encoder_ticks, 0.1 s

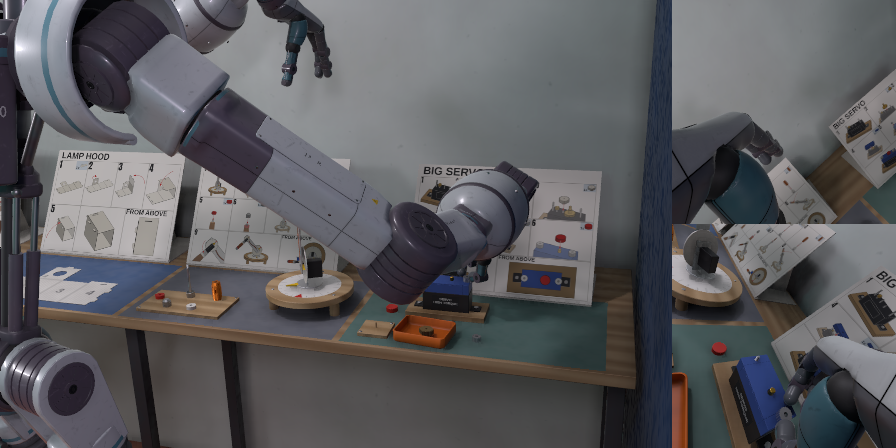R joints 37 46 -21 75 78 -68 -56, 692 -442 81, 0 -1 -100, 60 80 -1, 9, tips 24 38 133, 26 79 136, 9 54 93. L joints 85 15 -58 109 43 -113 69, 636 -95 513, 0 0 -100, -100 0 0, 119, tips 21 14 152, 30 -130 154, 6 -130 154. Torso joints 553. Base. Camera -727 -1016 704, 80 51 -31, 52 -85 -5
2465,2566,1809,2903,2937,1272,1416,9,24,38,133,26,79,136,9,54,93,3019,2220,1388,3294,2540,757,2835,119,21,14,152,30,-130,154,6,-130,154,553,0,0,2048

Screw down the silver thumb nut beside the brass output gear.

2570,2530,1752,2764,3018,1100,1106,9,24,38,133,26,79,136,9,54,92,3019,2220,1389,3293,2541,758,2835,119,21,14,152,30,-130,154,6,-130,154,553,0,0,2048
